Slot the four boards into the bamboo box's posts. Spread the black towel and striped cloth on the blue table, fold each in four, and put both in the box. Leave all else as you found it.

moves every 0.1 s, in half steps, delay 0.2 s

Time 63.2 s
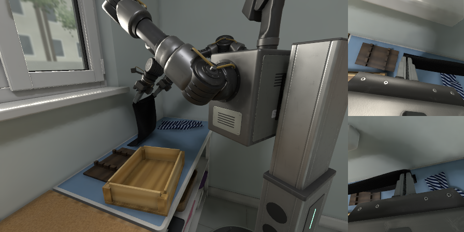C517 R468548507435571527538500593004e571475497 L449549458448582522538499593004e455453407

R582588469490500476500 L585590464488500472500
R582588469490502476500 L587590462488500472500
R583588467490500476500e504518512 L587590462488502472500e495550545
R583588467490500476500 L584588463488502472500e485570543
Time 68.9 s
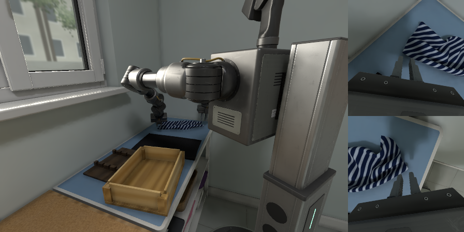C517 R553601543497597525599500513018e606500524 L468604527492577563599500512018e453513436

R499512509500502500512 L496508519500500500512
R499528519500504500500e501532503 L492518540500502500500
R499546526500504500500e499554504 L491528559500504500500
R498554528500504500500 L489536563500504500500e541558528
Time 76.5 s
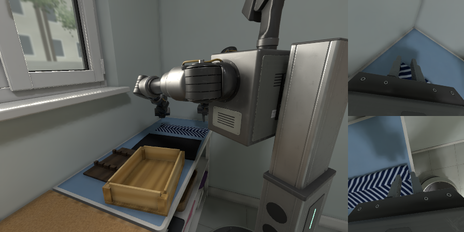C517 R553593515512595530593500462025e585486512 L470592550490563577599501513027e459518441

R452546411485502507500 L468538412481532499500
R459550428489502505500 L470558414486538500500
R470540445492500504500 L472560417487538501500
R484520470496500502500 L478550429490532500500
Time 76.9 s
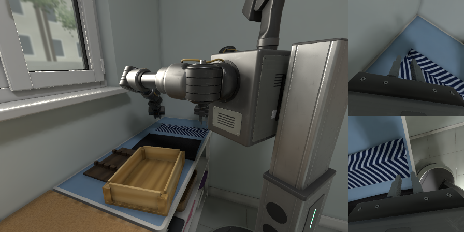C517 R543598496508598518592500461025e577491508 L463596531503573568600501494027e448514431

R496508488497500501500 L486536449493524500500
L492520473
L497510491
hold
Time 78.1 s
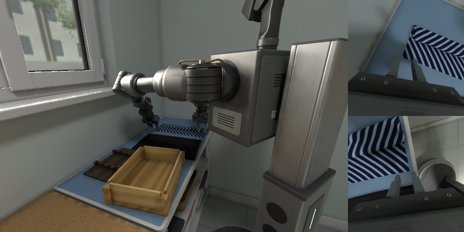C517 R543607496507599516592500461029e577499510 L461607528515577563597500478031e448521431

R504532508502498501500e513540514 L502528511
Re509528508 L500516500
hold
R500502500
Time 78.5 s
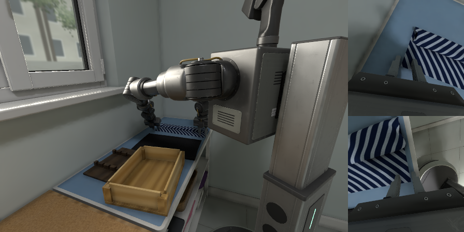C517 R544614499507598516592500462029e580507513 L462613533514576563597500478030e454526435

hold
R500502500500500500471 L502502501500500500470
R496502502 L506502499
R492502504 L509502497
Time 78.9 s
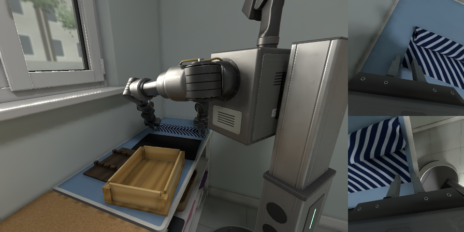C517 R544614499506598516592500462029e580507513 L462613533514576563598500478030e453526435

R489502505 L511502495
R489502505 L508502496
hold
R496498502 L504498498
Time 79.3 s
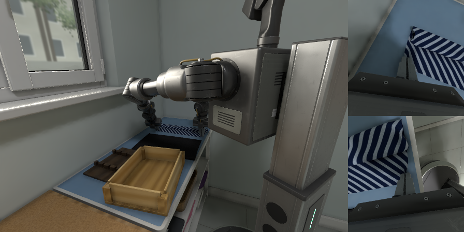C517 R543614500506598516592500462002e579507512 L464613532514576563598500478002e453526435

R501478506504500498500 L502478504503496499500
R504450512508500496500 L505450511506490499500
R508414520513500495500e496426488 L510414521511486498500
R513392531517500492500 L514392529516482499500
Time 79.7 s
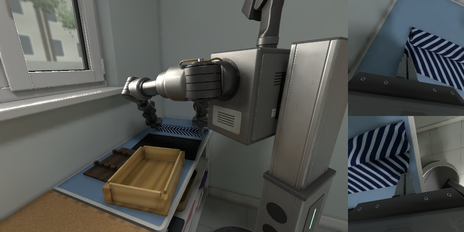C517 R542610501508598518592500462002e578504512 L464609533513575565598500480002e452524434

R521386546520500492500 L519386542520482499500
R530392562521498490500e511446491 L525390559524482500500e511458512
R539406580520498492500e533420494 L531406575527484499500e525474527
R544416591518498491500e533408484 L536416585529484500500
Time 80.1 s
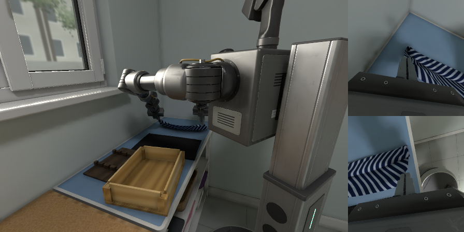C517 R546589509512594531593501462002e581488510 L468589540506567574600501492002e451515434

R548422599517498492500e539408483 L538424589529486500500
R547426598517496492500 L540424590530486502500
R547428601519496494500 L537428591532488500500
R547430601519496494500 L539432592532488500500
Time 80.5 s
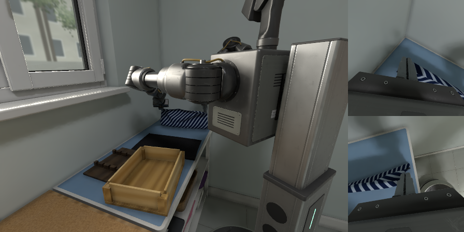C517 R554574527516590541593500464002e588473508 L475573557498552586600501502002e459513442

R547430601520498492500 L539430592530488502500
R543432596517498492500 L539432585529488500500
R539444578515498493500 L530442569524490500500
R528456558512498496500 L523458552519492501500
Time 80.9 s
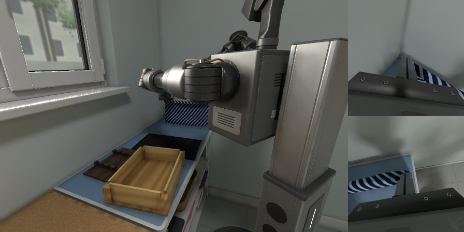C517 R563561546519583552594500466002e598466509 L482560574491534594600501509002e473516451

R516476533e511486495 L512478528
Re502490494
hold
hold
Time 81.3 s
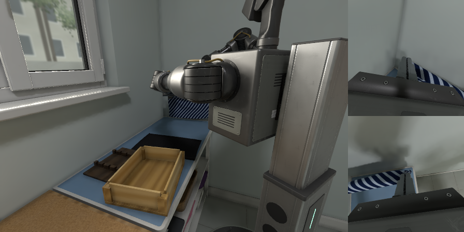C517 R567555554520580557594500466002e601463509 L485555581488526596599500513002e482519455

hold
hold
hold
L499500502
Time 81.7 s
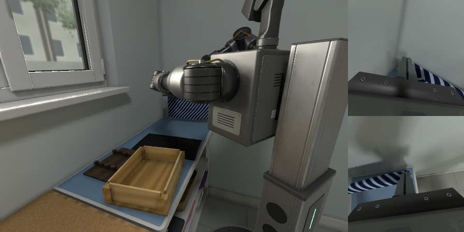C517 R567555554520580557594500466002e601463508 L485555581488526596599500513002e481519455

hold
L502500501
L503500499502498501500
hold
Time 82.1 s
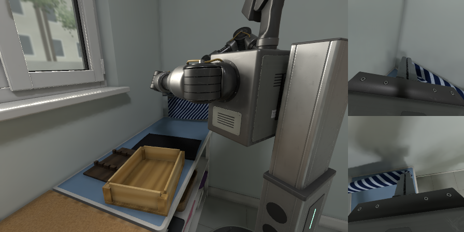C517 R567555554520580557594500466002e601463509 L485555582488526596599500513002e482519455

L500500500
hold
R499508497 L498508499498500499500
R499530494 L498528496
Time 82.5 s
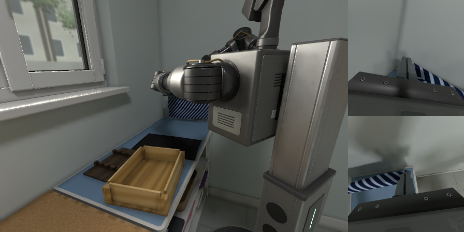C517 R567555554520580557594500466002e601463509 L485555582487526596599500514002e482519455

R492552483497500501500 L494552484494502498500
R483572461492500502500 L485572465486506500500
R473576440488500504500 L474578446481510499500
R468578422484502506500 L467576431478512500500
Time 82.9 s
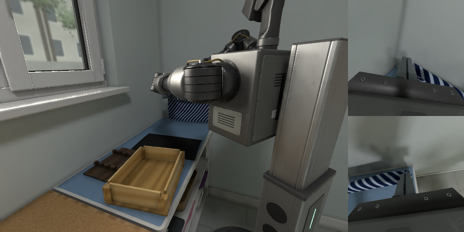C517 R566564551519581555594500466002e598468510 L484563579488530595599500512002e480522454

R467574417484502506500 L467574424476512500500
R467572414483502508500 L469572425473512501500e442488468
R467574417481502506500 L471574426473512501500
R467574417481502506500e462544498 L469574425474512499500
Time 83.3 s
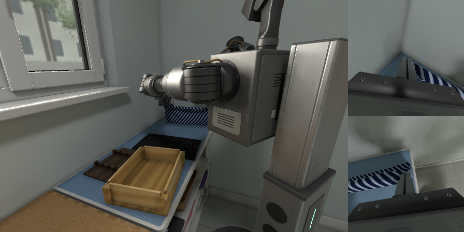C517 R560578536517587546594500465002e592477512 L478578565495544590600502504002e467522447

R466576416481502506500 L468576422476514500500
R464574415483504508500 L466574423476514500500
R466572416483504508500 L467572424476514500500
R467572417483502508500 L469572425474512499500
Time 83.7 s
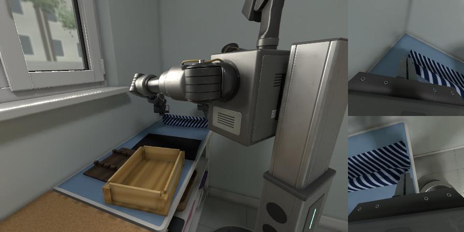C517 R553593520514593535593500464002e584486512 L472592551503558582600502496002e458522440

R468568420483502508500 L471568426476512500500
R470558424484502506500 L471558429480512501500
R472548432487500505500 L472550435482512502500
R474540439488500504500e473532486 L476540440484512501500
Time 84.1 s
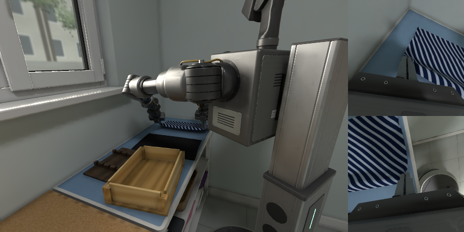C517 R546607503510597523592500462002e578498511 L466606535509571570599500486002e452523434

R478534444489500505500e476526486 L479532446489510502500
R483528454491500503500e482524490 L481528453492510502500
R486520464 L486522464493508500500
R492510483496500502500 L494510481
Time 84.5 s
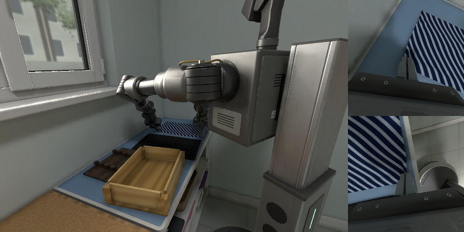C517 R543613493508598517592500462002e574504508 L462612526513575565598500480002e447524429

hold
L500502500499500502500
hold
R500502500500500500514 L500502500500500500514
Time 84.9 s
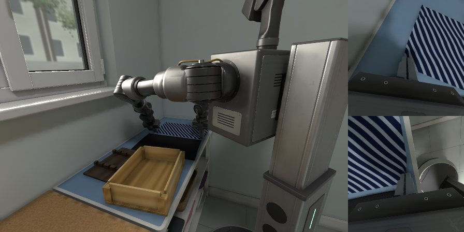C517 R542614491506599516592500462002e573505508 L461613524514576563598500479002e446523428

hold
hold
hold
R503500499 L499502502
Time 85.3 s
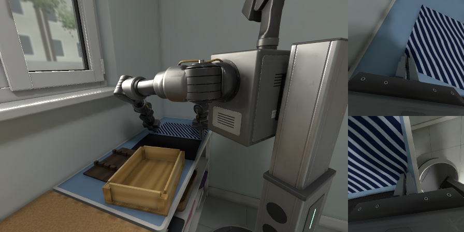C517 R542614491506599516592500462016e573505508 L461613524514576563598500479016e446523428

R511500495 L489502505
R522500489 L478500507
R524484483 L471490507
R519466479500498500500 L473476501499498502500
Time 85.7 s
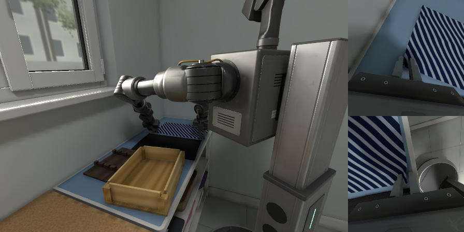C517 R544614490506599516592500462016e574505509 L459613524514576563598500478017e446524429

R506448477498480499500 L480452491500486500500
R496442478495460497500 L492436480498470499500
R491454482493440495500 L501448477498452499500
R493474485492428497500 L508472478496438499500
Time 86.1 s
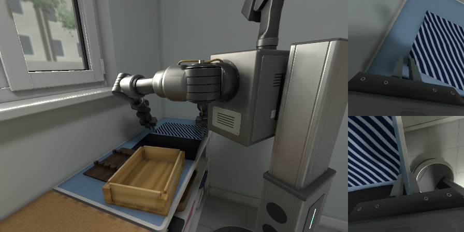C517 R545604486505599515597499478016e575498508 L455604522507577564600499491016e443518426

R495490489491422496500e507478500 L511496481496430499500
R495496494491424496500 L511498484496428499500
R494494491491424496500 L512500482497428498500
R495494489491424496500 L512498479497428498500
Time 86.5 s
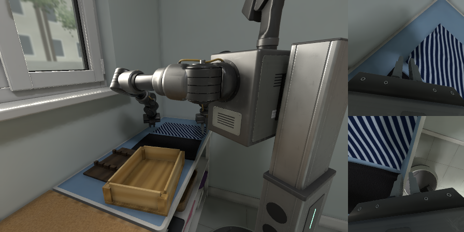C517 R544602484501599512597496522016e576493508 L457602519482578560595499530016e445515428

R495492489491422496500 L514498476496426499500
R497494491492422497500 L514498476496426499500
R497494491492422497500e506486499 L515500474496428499500e584512565
R497494491491424496500e502484497 L515500474496430499500e593498569
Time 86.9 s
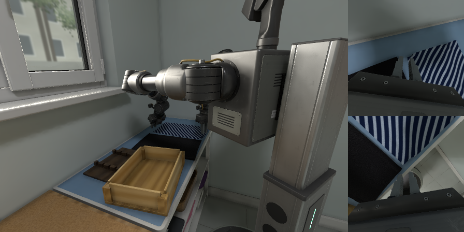C517 R543601482499600506574497567016e578492509 L459601515459580544571498570016e456518439

R496494492492436497500 L515498479496440499500e587488560
R497496493494452498500 L511498484496454499500e575484547
R498498496496472499500 L508500488497472501500
hold
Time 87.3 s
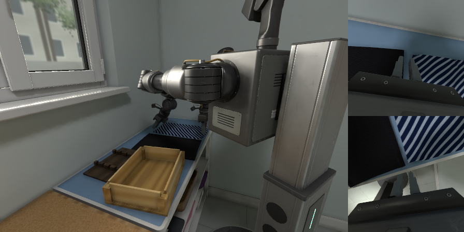C517 R542600480500600500537500593016e578489509 L462601510446581522537500593016e471517449

hold
hold
hold
R489516502502500501514 L486512503500500500514
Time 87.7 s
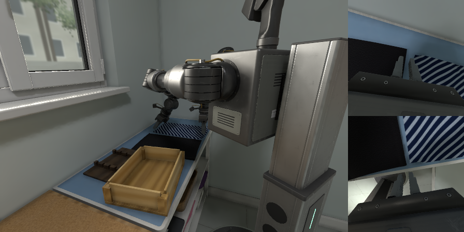C517 R542600480500600500534500594016e578489509 L462601510445581520534500594016e473516451

R478536504 L472524505e497508498
R468556505 L457540507
R464560507 L455548508
R472554505 L469548506
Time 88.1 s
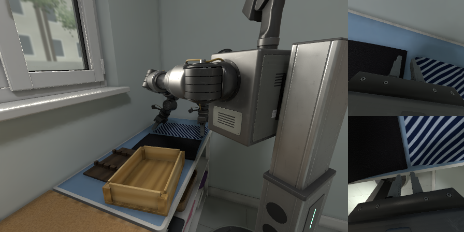C517 R539605481500600500534500594030e575494508 L457605511444581520534500594030e473518451

R485542504500500500500 L485538504
R496524502 L496522502
hold
hold
